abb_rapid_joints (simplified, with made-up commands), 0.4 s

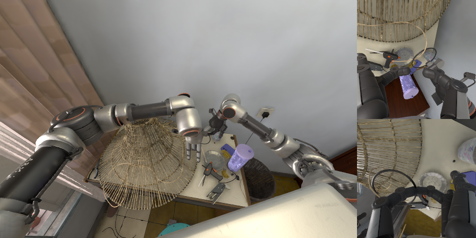R joints 28 49 -30 122 72 -98 132, 502 -294 181, 1 29 -96, 13 -95 -29, 0, tips 0 -9 129, 23 78 145, 0 6 131, -23 78 145. L joints 81 -3 -87 93 -120 75 68, 449 -196 252, 31 -34 -89, 80 -41 44, 23, tips 0 21 129, 23 -101 131, 0 -19 131, -23 -103 129. Torso joints 768. Base. Head -14 45. Camera 129 -20 741, 69 -17 -71, -24 -97 0
T_ROB_R: MoveAbsJ [27.7,48.9,-30.2,121.5,71.6,-97.9,131.8], v10, fine, tool0;
T_ROB_R: g_MoveTo 0.0;
T_ROB_R: Set_thumb [0.0,-9.4,129.1];
T_ROB_R: Set_index [23.0,77.9,145.1];
T_ROB_R: Set_middle [0.0,5.7,130.8];
T_ROB_R: Set_ring [-23.0,77.8,145.1];
T_ROB_L: MoveAbsJ [80.6,-2.8,-87.4,92.9,-119.8,74.9,68.2], v10, fine, tool0;
T_ROB_L: g_MoveTo 22.8;
T_ROB_L: Set_thumb [0.0,21.1,129.1];
T_ROB_L: Set_index [23.0,-100.7,131.0];
T_ROB_L: Set_middle [0.0,-19.4,130.6];
T_ROB_L: Set_ring [-23.0,-102.9,129.0];
Set_torso [768.0];
Set_base [0.0,0.0,0.0];
Set_head [-14.0,44.9];

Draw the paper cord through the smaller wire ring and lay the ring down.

T_ROB_R: Set_thumb [0.0,7.9,115.1];
T_ROB_R: Set_index [23.0,77.7,145.2];
T_ROB_R: Set_middle [0.0,-21.4,106.7];
T_ROB_R: Set_ring [-23.0,77.7,145.2];
T_ROB_L: MoveAbsJ [82.1,-6.1,-91.4,98.6,-126.6,73.6,65.9], v150, fine, tool0;
T_ROB_L: g_MoveTo 23.1;
T_ROB_L: Set_thumb [0.0,20.9,129.1];
T_ROB_L: Set_index [23.0,-103.0,128.6];
T_ROB_L: Set_middle [0.0,-19.5,130.5];
T_ROB_L: Set_ring [-23.0,-102.9,129.2];
Set_base [-0.1,0.0,0.0];
Set_head [-13.9,44.9];
